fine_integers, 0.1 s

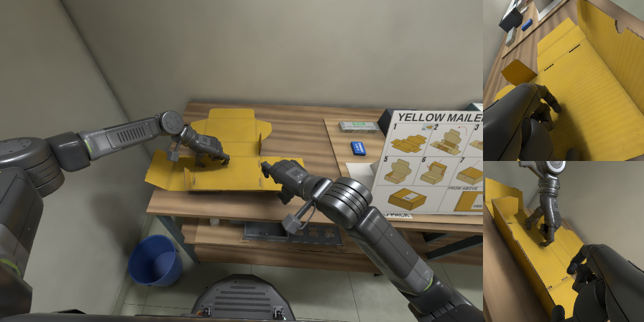R 371 -75 916, 26 18 -95, 77 55 31, 31, tips 16 15 107, 16 78 108, 6 44 74, -10 40 66, -22 39 60. L 505 116 828, 2 -2 -100, -12 99 -2, 38, tips 16 -11 113, 15 -84 116, 6 -44 74, -10 -40 66, -22 -39 60. Base. Head 2 50. Camera 74 3 1401, 62 2 -78, 3 -100 0
37064,-7471,91569,13569,26337,4231,3064,1583,1548,10701,1616,7846,10754,595,4377,7448,-999,4014,6625,-2152,3919,5968,50450,11620,82776,-1933,31216,-325,3762,1646,-1113,11345,1475,-8382,11604,621,-4368,7442,-995,-4034,6593,-2172,-3908,5956,0,0,0,295,8806

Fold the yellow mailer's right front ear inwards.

37176,-7419,91488,13575,26375,4207,3132,1584,1483,10649,1611,7825,10745,596,4332,7450,-1006,4009,6656,-2113,3890,5986,50023,11758,80887,-2014,31362,-15,4201,2134,-1063,11494,1282,-9280,11809,621,-4343,7411,-998,-3991,6599,-2097,-3910,5963,8,6,-1,300,8803
